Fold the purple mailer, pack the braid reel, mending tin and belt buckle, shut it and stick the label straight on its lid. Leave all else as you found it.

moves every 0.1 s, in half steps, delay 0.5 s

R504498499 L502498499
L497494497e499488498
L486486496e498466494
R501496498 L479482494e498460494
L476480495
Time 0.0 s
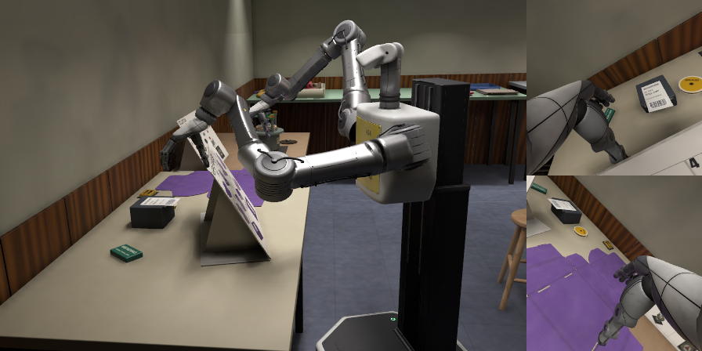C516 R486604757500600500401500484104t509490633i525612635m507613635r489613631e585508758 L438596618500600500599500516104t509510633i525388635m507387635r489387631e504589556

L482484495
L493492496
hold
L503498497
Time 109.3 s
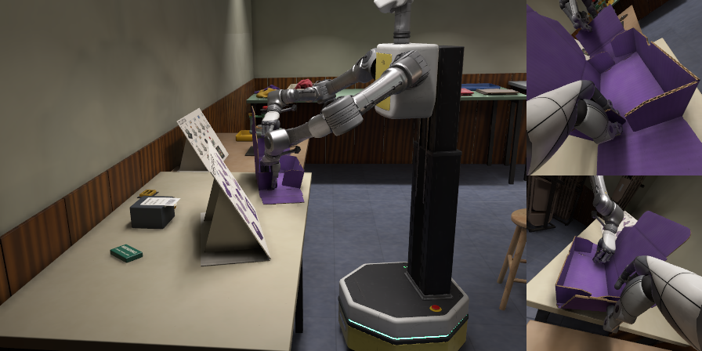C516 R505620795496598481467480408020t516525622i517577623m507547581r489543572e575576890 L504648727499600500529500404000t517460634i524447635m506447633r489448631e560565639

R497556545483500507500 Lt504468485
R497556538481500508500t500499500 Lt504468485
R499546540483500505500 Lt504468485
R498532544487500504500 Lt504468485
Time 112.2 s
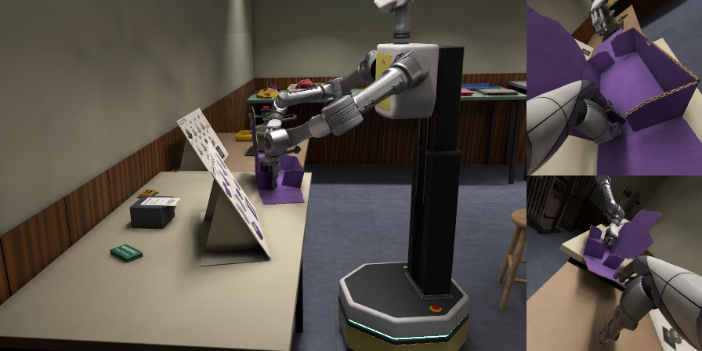C516 R508636841491595470474469408103t509491633i525610636m506611635r489608632e597573902 L504648727499600500529500404000t517460634i524447635m506447633r489448631e560565639

R499522482t502510500i500490500m500489500r500489500 Lt504468485
R501522481t502511500i500489500m500489500r500489500 Lt504468485
R501520481t502510500i500489500m500489500r500495500 Lt504468485
R500514487t501504500i500495500m500495500r500496500 Lt504468485
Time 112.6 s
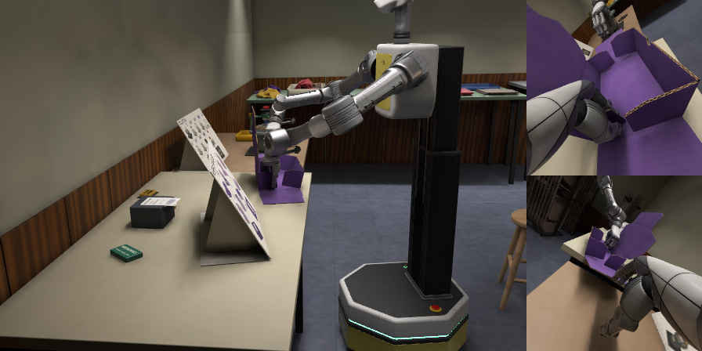C516 R507641839492593465479464409078t511504634i525599635m506598635r489595631e594578899 L504648727499600500529500404000t517460634i524447635m506447633r489448631e560565639

Rt500503500i500495500m500495500 Lt504468485
Rt500503500i500496500 Lt504468485
Rt500501500i500499500m500499500 Lt504468485
R501498496t500504500i500498500m500499500 Lt504468485
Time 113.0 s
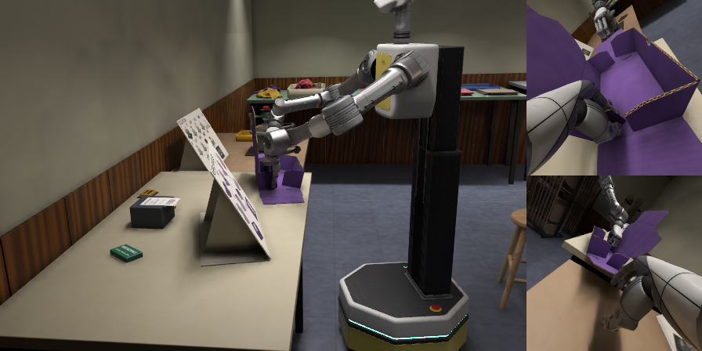C516 R507645836492593465480464409055t513515634i525587636m506586635r489584631e594582897 L504648727499600500529500404000t517460634i524447635m506447633r489448631e560565639

R501498481t500501500i500500499m500501500r500501500 Lt504468485
R501494462t499498500i500502500m500503500r500503500 Lt504468485
R503488453494498502500t499494500i500505500m500505500r500505500 Lt504468485
R506482448484496503500i500506501m501509501r500505500 Lt504468485
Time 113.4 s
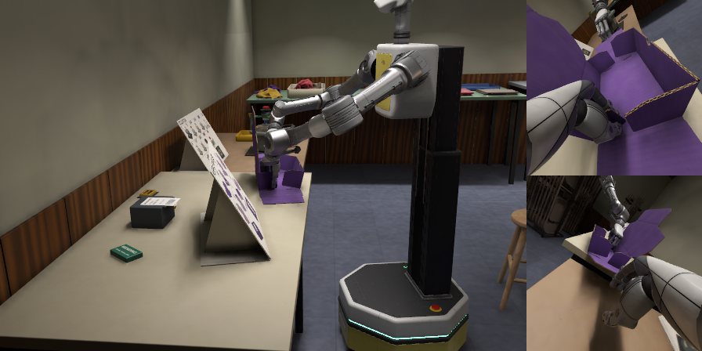C516 R507645836492593465480464409046t513519634i525582636m506582635r489582631e593583896 L504648727499600500529500404000t517460634i524447635m506447633r489448631e560565639

R504476451474496505500i500504500m501509501e504528484 Lt504468485
R503466455466496506500m501505500e508532483 Lt504468485
R503466455464498506500m501503500e508538479 Lt504468485
R504466449464498506500 Lt504468485
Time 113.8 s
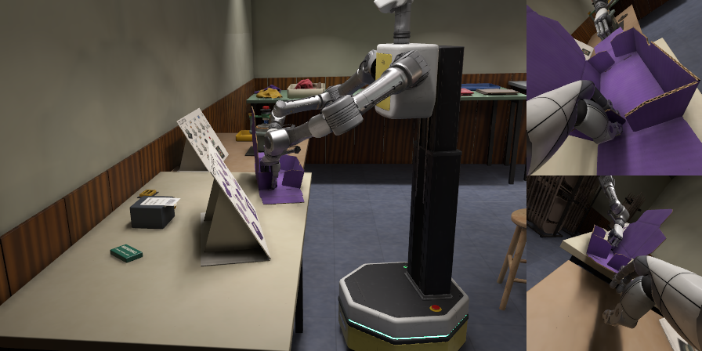C516 R507643831491593463480462410048t513518634i525583635m506580635r489585631e593583896 L504648727499600500529500404000t517460634i524447635m506447633r489448631e559565639

R503468441468496505500m500501500 Lt504468485
R504472430470494505500 Lt504468485
R502480422476496505500m499500500 Lt504468485
R503490420482494503500e487534462 Lt504468485
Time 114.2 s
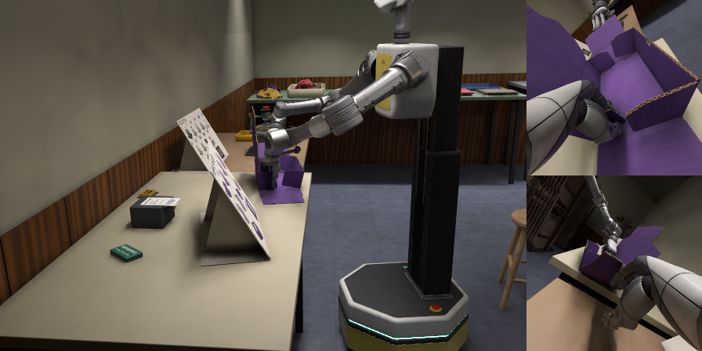C516 R508637820489582444484443419057t513515634i525587635m507589635r489588631e595590893 L504648727499600500529500404000t517460634i524447635m506447633r489448631e560565639

R501494418494488502500m500499500e466514468 Lt504468485
R498494421508480500500 Lt504468485
R496494430522478498500m500498500 Lt504468485
R497496440531478499500 Lt504468485
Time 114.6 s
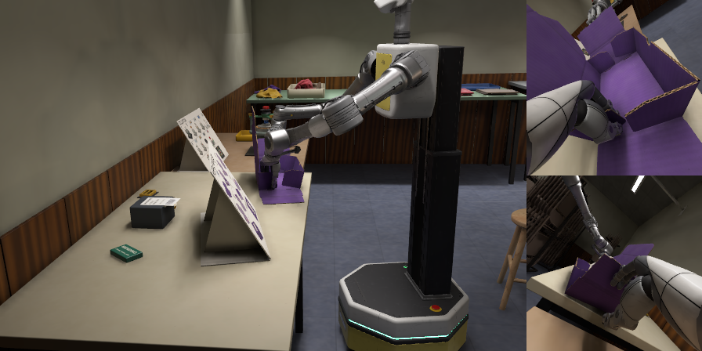C516 R509631806487569428488427432058t513514634i525587635m507589635r489588631e595599886 L504648727499600500529500404000t517460634i524447635m506447633r489448631e560565639

R497498449535482500500 Lt504468485
R497502453537484499500i501506501 Lt504468485
R499510467536490502500i501506501 Lt504468485
R499520482534494502500i501502500 Lt504468485
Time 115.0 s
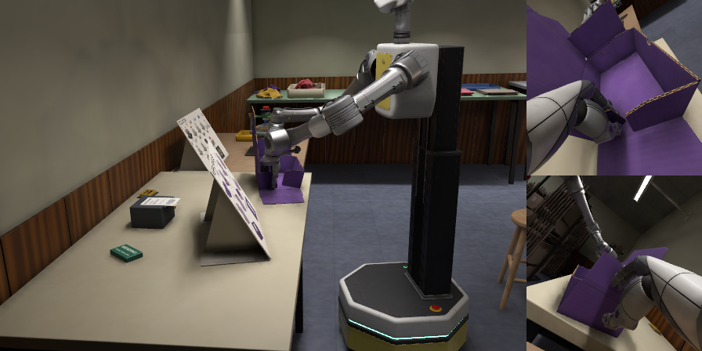C516 R509630791496571430496430429056t513514634i524585635m507588635r489588631e586599880 L504648727499600500529500404000t517460634i524447635m506447633r489448631e559565639

R501528489i500499500m500503501e476482497 Lt504468485
R500534494e490500493 Lt504468485
R499532498511500501500e492500494 Lt504468485
R500528500521500500500m501500501 Lt504468485
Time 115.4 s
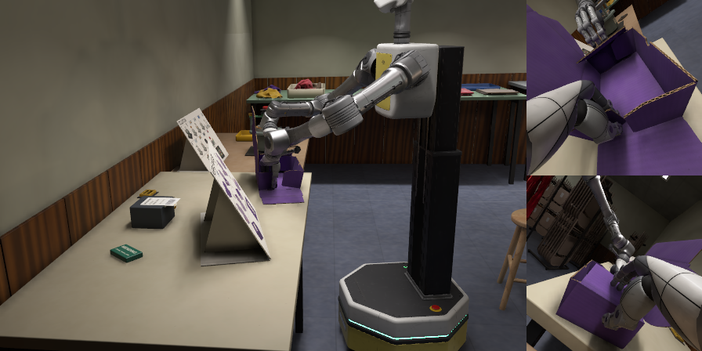C516 R509631783503586449505449414056t513514634i525588636m506585635r489588631e573591879 L504648727499600500529500404000t517460634i524447635m506447633r489448631e560565639

R499516498519500501500 Lt504468485
Lt504468485
Ri500498500m500498500 Lt504468485
Lt504468485
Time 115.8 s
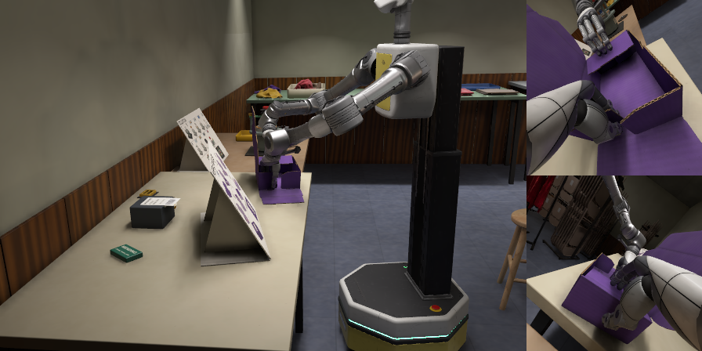C516 R509636782503591458507458410058t513514634i525588636m506589635r489588631e570589878 L504648727499600500529500404000t517460634i524447635m506447633r489448631e560565639

R498506501502500501500t500501500i500499500m500499500r500499500 Lt504468485
R494508495511500501500t501505500i500500499r500495500 Lt504468485
R491510490519500501500i499500500 Lt504468485
R487512485525500501500i500499500m499499500r500495500 Lt504468485
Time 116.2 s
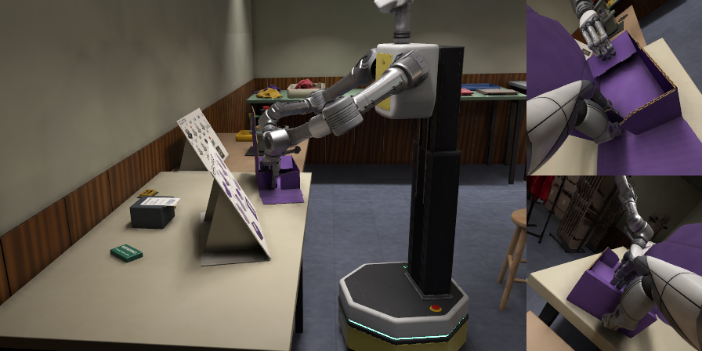C516 R509638782503594465507465407058t513514634i525588636m507589636r489588631e568587878 L504648727499600500529501404000t517460634i524447635m506447633r489448631e559565639

R487512485528500502500t501504500i500499500r500501500 Lt504468485
R490514486528500502500 Lt504468485
R493516492526502503500t501503500 Lt504468485
R497520497526502503500t500499500 Lt504468485
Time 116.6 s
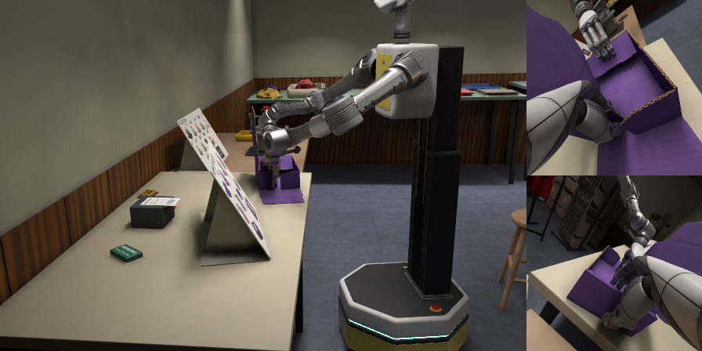C516 R508639782502596471507471405055t513518634i525589635m507589636r489585631e566586877 L504648727499600500529500404000t517460634i524447635m506447633r489448631e560565639

R498522499526500503500t500503499i500497500m500498499r500499500 Lt504468485
R499522498526500503500t500505499i500496500m500497499 Lt504468485
R499522498526500503500t500506499i500496500 Lt504468485
R499514498517500501500t500504500i500496500m500498500r500499500 Lt504468485
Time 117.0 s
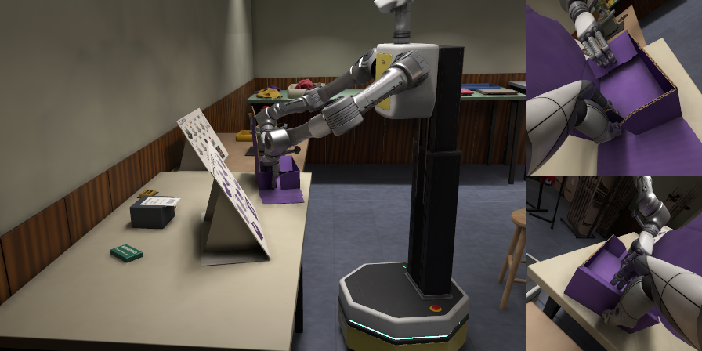C516 R506642780501599489508489401051t514521634i525589635m506589636r489586631e560583872 L504648727499600500529501404000t517460634i524447635m506447633r489448631e559565639

Rt500503500m500498500 Lt504468485
Rt500504500i499496500m500498500r500499500 Lt504468485
Rt500505499i499495500m500497500r500499500 Lt504468485
Rt500507499i499494500m500497500 Lt504468485
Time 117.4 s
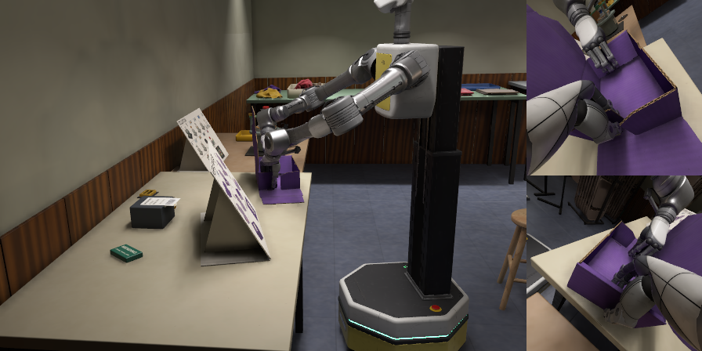C516 R506646780499600507507507401045t515525633i525586635m506587635r489585631e556582868 L504648727499600500529501404000t517460634i524447635m506447633r489448631e560565639

R500500500t500508499m500496500r500498500 Lt504468485
R499500502t500509498i500494499 Lt504468485
R499498504t500511498i500493499m500496500r500498500 Lt504468485
R499498504t500512497i500493499m500496499r500498500 Lt504468485
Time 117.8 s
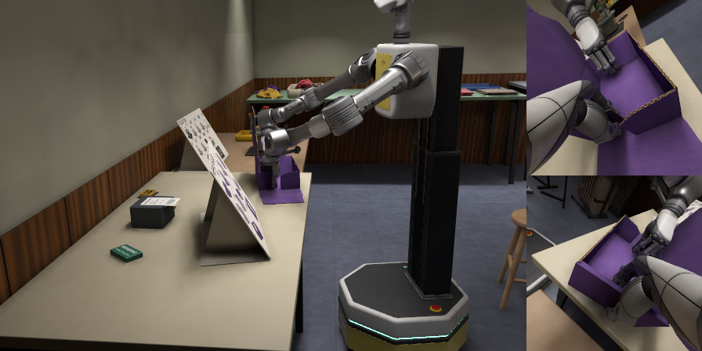C516 R506647780499599510507510401041t515527633i525584635m506585635r489584631e555582867 L504648727499600500529500404000t517460634i524447635m506447633r489448631e560565639

R499496504t500512497i500493499m500496499r500498500 Lt504468485
R499496502t500513497i500492499m500496499r500498500 Lt504468485
R499496502t500513497i500492499m500496500r500497500 Lt504468485
R499496504t499513496i499491498 Lt504468485
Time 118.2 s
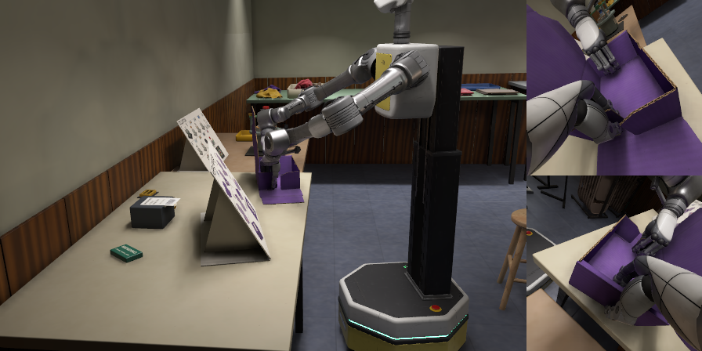C516 R506647781499600510507510401034t515530633i525580635m506581635r489582631e555581868 L504648727499600500529500404000t517460634i524447635m506447633r489448631e560565639

R499496504t500515495i499489498m500494499r500497500 Lt504468485
R499496504t499515495i499489498m500494499r500497499 Lt504468485
R498496507t499516495i499488498m500493499r500497499 Lt504468485
R498496509t499516494i499487497m500493498r500497500 Lt504468485
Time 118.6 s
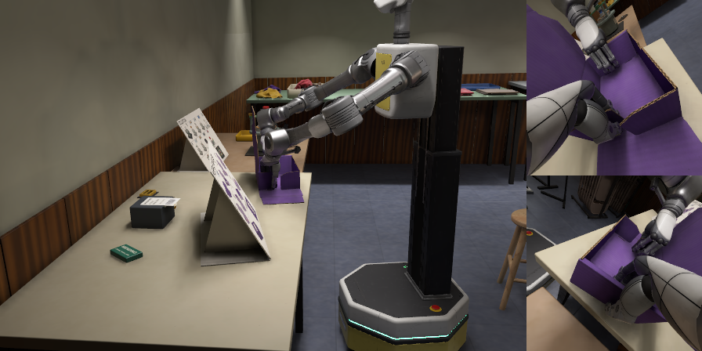C516 R505646782499600510507510401027t516535633i525578635m506578635r489579631e555581868 L504648727499600500529501404000t517460634i524447635m506447633r489448631e560565639

R498498507502500499500t499517494i499485497m500491498r500498500 Lt504468485
Rt499518493i498484496m500490497r500497500 Lt504468485
R499498504t499518493i498483496m500490497r500496499 Lt504468485
Rt499519493i498484496 Lt504468485
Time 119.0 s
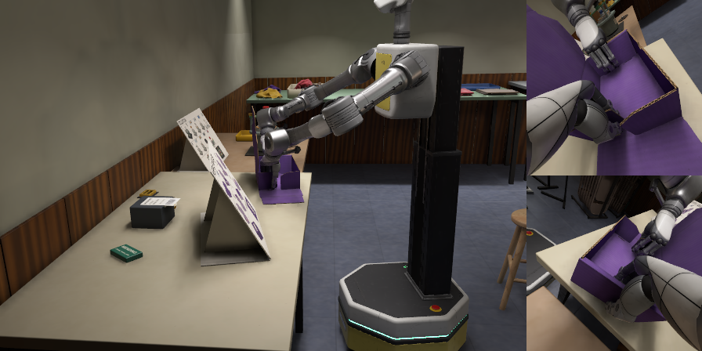C516 R505646783499600509507510401025t516537633i525578635m506578635r489577631e555581869 L504648727499600501529501404000t517460634i524447635m506447633r489448631e560565638

Rt499519493i499484496m500492498r500497500 Lt504468485
Rt498520492m499492498r500498500 Lt504468485
Rt498521491i498485495m499492498r500498500 Lt504468485
Rt498522491i498485495m499492498r500497500 Lt504468485
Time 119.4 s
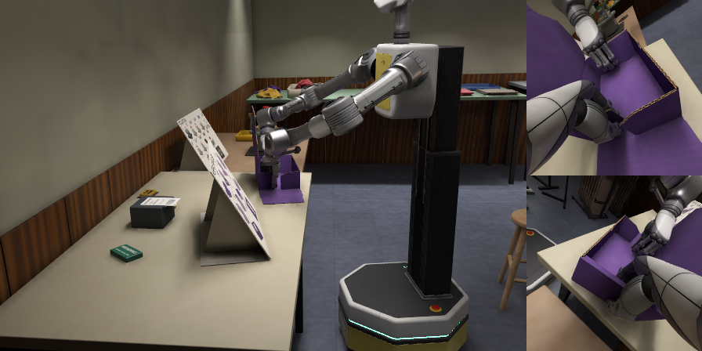C516 R505646783499600510508510401019t517540632i525574635m507575634r489574631e555580869 L504648727499600501529501404000t517460634i524447635m506447633r489448631e560565638

Rt498522490i498485495m500493498 Lt504468485
Rt498523490m500494498r500497500 Lt504468485
Rt498523490r500497499 Lt504468485
Rt497523490m500496499 Lt504468485
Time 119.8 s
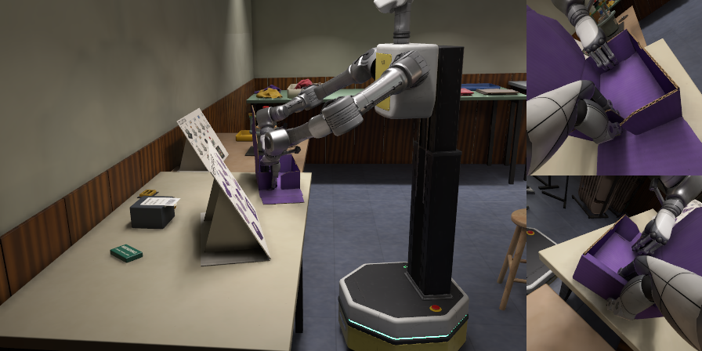C516 R505646784499599510507510401011t517543631i525569634m506570634r489571630e556580870 L504648727499600501529501404000t517460634i524447635m506447633r489448631e560565638

Rt497523489i499488496m500495498r500498500 Lt504468485
R501498496496500499500t497523489m500494498 Lt504468485
R501500496492500500500t497523489 Lt504468485
R501500498489500499500t497524489r500498500 Lt504468485
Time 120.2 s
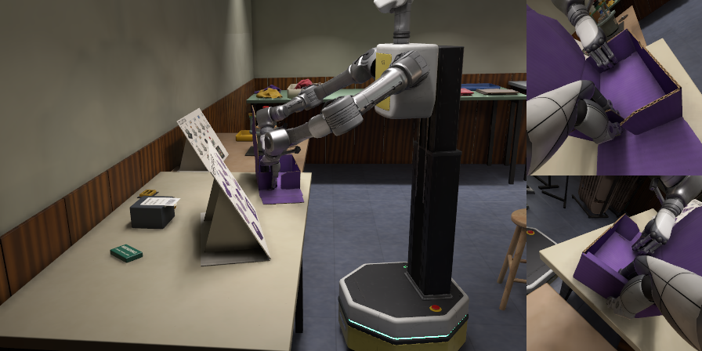C516 R505646784499599510507510401004t518545632i525565633m506566633r489567630e556580870 L504648727499600501529501404000t517461634i524448635m506447633r489448631e560565638

R501500498489500499500t496524488i498488496m500494498 Lt504468485
R501498496489500499500t496524488r500498499 Lt504468485
R501500496489500499500t496524489i498487496r500497499 Lt504468485
R501500496489500499500t496525489 Lt504468485
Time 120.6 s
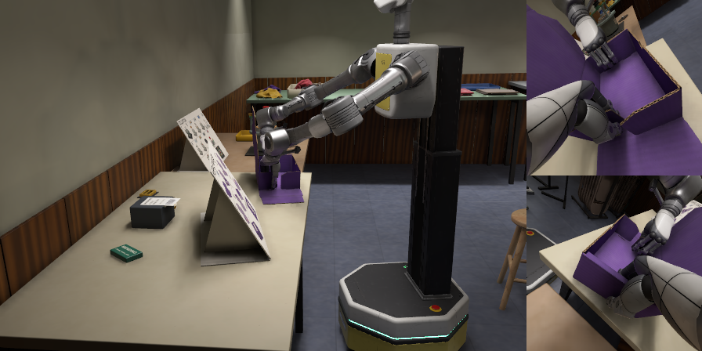C516 R505646784499600508507508401004t518545632i525565634m506566633r489566630e556580870 L504648727499600501529501404000t517460634i524447635m506447633r489448631e560565638

R501500496489500499500t495525488r500498500 Lt504468485
R501500496489500499500t495525488 Lt504468485
R499500496492500500500t495525488 Lt504468485
Rt495525488i498488495r500497499 Lt504468485
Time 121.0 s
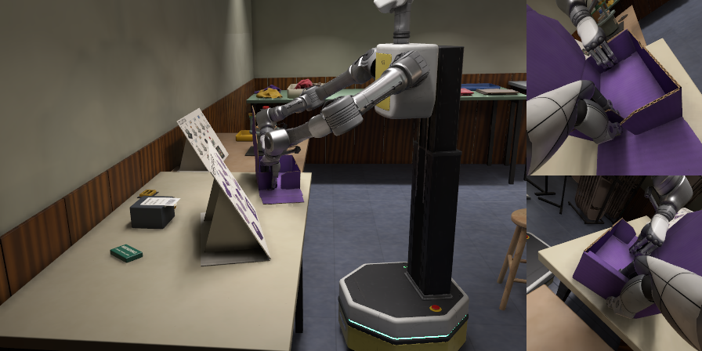C516 R505646784500600501507501400004t518545632i525565634m507565634r489565630e558582872 L504648727499600500529501404000t517460634i524447635m506447633r489448631e560565638

R501498496t494525488 Lt504468485
Rt494525488 Lt504468485
Rt494525488 Lt504468485
Rt493525488 Lt504468485
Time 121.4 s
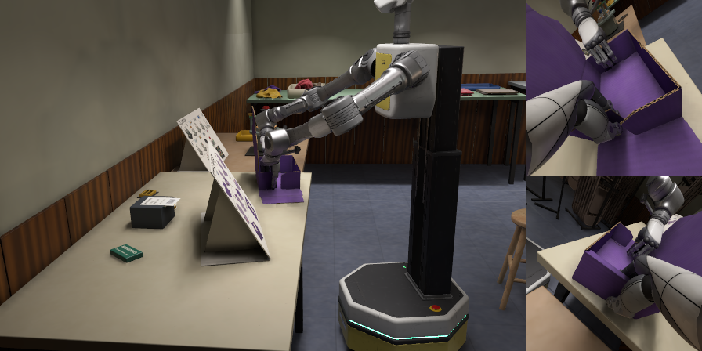C516 R505647785500600494507494400004t518544632i525564634m507565634r489565631e560583873 L504648727499600500529500404000t517460634i524447635m506447633r489448631e560565639

Rt493525488 Lt504468485
Rt493525488 Lt504468485
Rt492524488 Lt504468485
Rt492524488r500496499 Lt504468485
Rt492524488 Lt504468485
Rt491524488 Lt504468485
R500500494506500500500t491524488 Lt504468485
R502500491513500500500t491524488 Lt504468485
R501500489515500500500t491524489 Lt504468485
R501500489517500501500t491525488i499489496 Lt504468485
R502500491517500501500t491525488 Lt504468485
R503502491515500500500t491525488 Lt504468485
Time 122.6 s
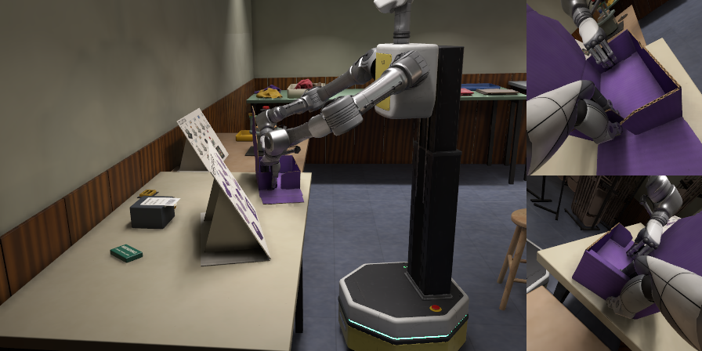C516 R505647785500600494507494400004t518545632i525564634m507565634r489565631e560583873 L504648727499600500529500404000t517460634i524447635m506447633r489448631e560565639

R502502491508500500500t491525488i498490496 Lt504468485
Rt491526487r500497499 Lt504468485
Rt491526487 Lt504468485
Rt491526487 Lt504468485
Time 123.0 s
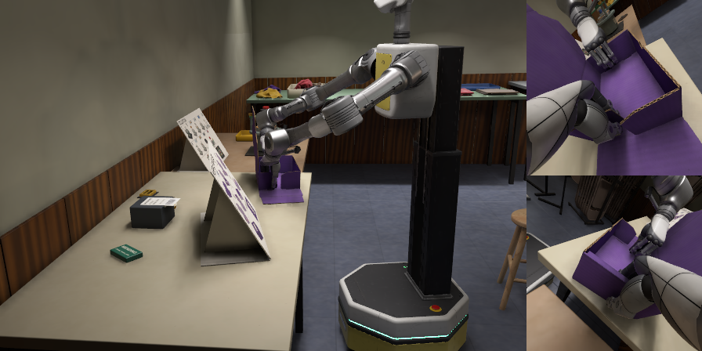C516 R505647784499600505507505400004t518544632i525564634m507564633r489564631e557581870 L504648727499600500529500404000t517460634i524447635m506447633r489448631e559565639

Rt496517493i499494498m500498499r500498499 Lt504468485
Rt498504499i500499500m500499500r500499500 Lt504468485
Rt500499500i500501500m500501500r500501500 Lt504468485
Lt504468485
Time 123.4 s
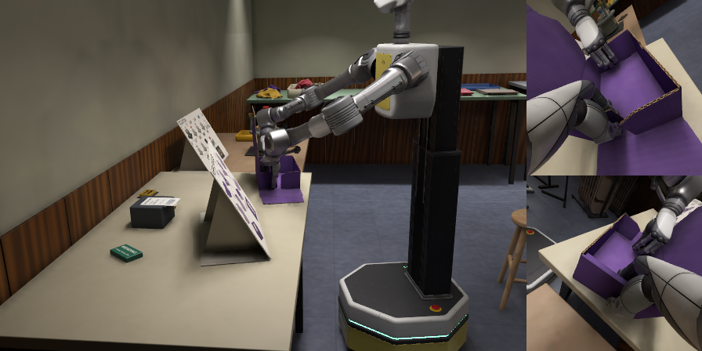C516 R505647784499599510507510401004t517543632i525563634m507564633r489563630e556581869 L504648727499600500529500404000t517460634i524447635m506447633r489448631e559565639

Rt500501499i500502500m500502500r500502500 Lt504468485
Rt500501499m500502500r500502500 Lt504468485
Rt500499499i500504500m500504500r500504500 Lt504468485
Rt499493500i500505501m500505501r500506501 Lt504468485
Rt498491501i500505501r500506501 Lt504468485
R500500500t498491502m500503502 Lt504468485
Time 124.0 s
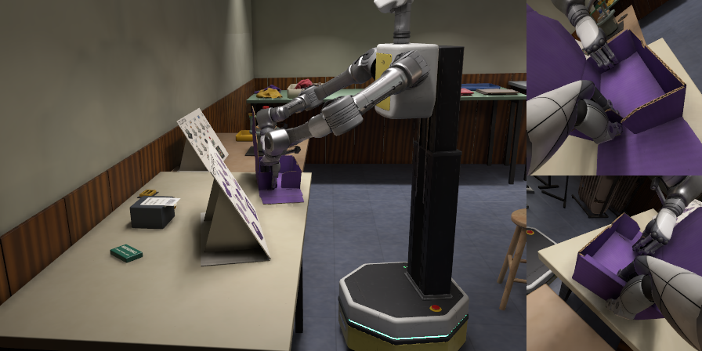C516 R505647783499599510507510401009t517539633i525564634m507565633r489564630e556581869 L504648727499600500529500404000t517460634i524447635m506447633r489448631e560565639

Rt499496501 Lt504468485
Lt504468485
R502496499 Lt504468485
R508482500498502501500i500501500 Lt504468485
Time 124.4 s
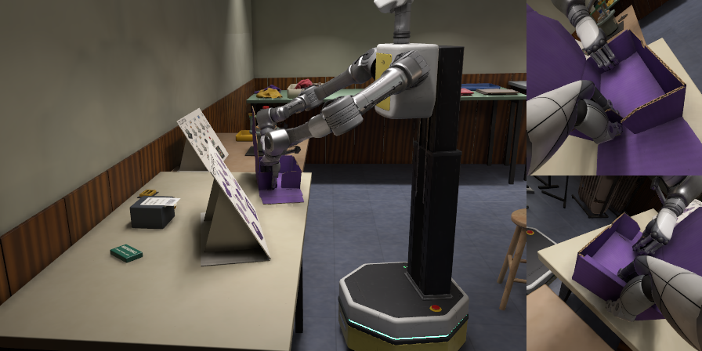C516 R505647783499599510507510401020t516534633i525570635m507570634r489570631e556581869 L504648727499600500529500404000t517460634i524447635m506447633r489448631e560565639

R513468500496504499500 Lt504468485
R515462502496506499500 Lt504468485
R515458502496506499500e506480521 Lt504468485
R517450501498506499500e502474522 Lt504468485
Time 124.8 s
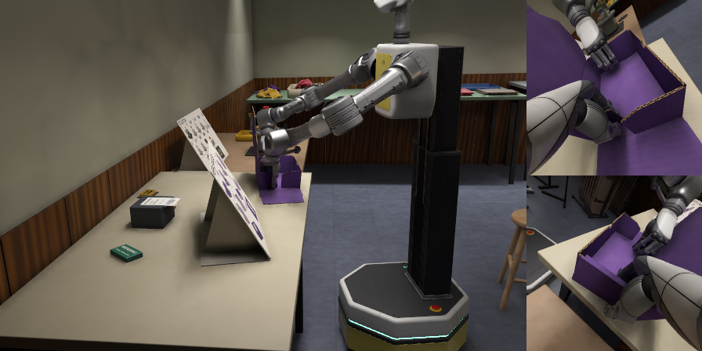C516 R505646783499599510507510401026t515529634i525571635m507572635r489572631e556581869 L504648727499600500529500404000t517460634i524447635m506447633r489448631e560565639

R517442501500506500500 Lt504468485
R516440504500506500500 Lt504468485
R512446507500506500500 Lt504468485
R507466517499504498500 Lt504468485
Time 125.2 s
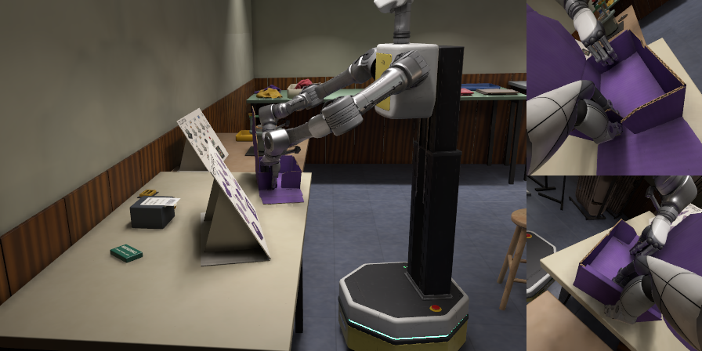C516 R508640784499600508504508400026t515529634i525572635m507572635r489572631e557578873 L504648727499600500529500404000t517460634i524447635m506447633r489448631e560565639

R501488525 Lt504468485
R499508519 Lt504468485
R498518509 Lt504468485
R500522500 Lt504468485
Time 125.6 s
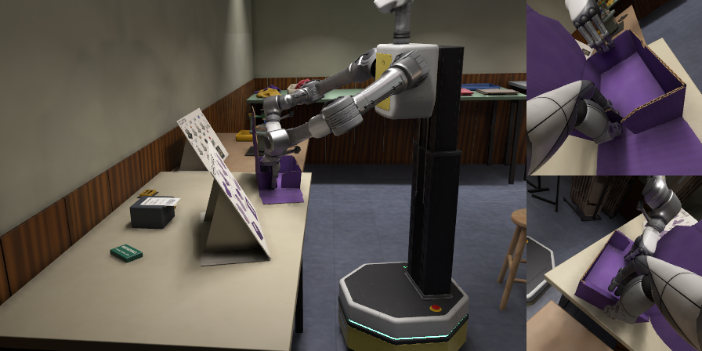C516 R511629784499600507500507400026t515529634i525572635m507572635r489572631e558572878 L504648727499600500529500404000t517460634i524447635m506447633r489448631e559565639

R499522498 Lt504468485
R500524500 Lt504468485
R499532502i500502501m500503501 Lt504468485
R499538504i500503502m500505502 Lt504468485
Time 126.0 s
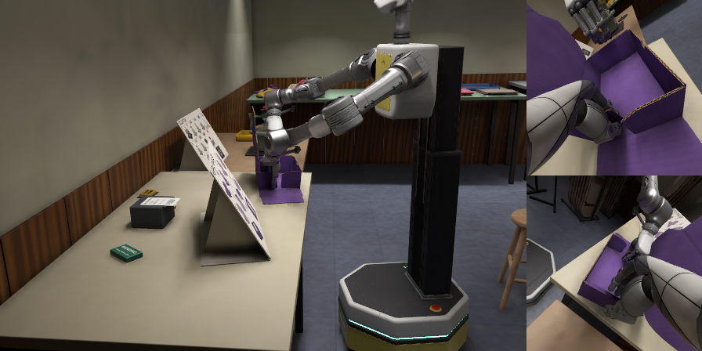C516 R512627788500600507499507400026t515529634i525572635m507572635r489572631e560571881 L504648727499600500529500404000t517460634i524447635m506447633r489448631e560565639

R500542506m500506503 Lt504468485
Ri500506503m500508505 Lt504468485
Ri500508503 Lt504468485
R499538511i501509503m500510506 Lt504468485
